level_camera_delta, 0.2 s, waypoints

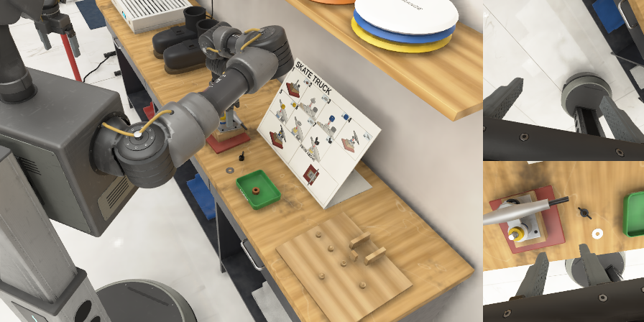R -60 870 1054, 1 100 1, 52 1 -85, 45. L -597 718 1231, 0 100 0, 92 0 -40, 110. Base. Camera 1024, -1 71 70, 100 1 0

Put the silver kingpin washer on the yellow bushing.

R506536455499500501500 L500501501 B500500500
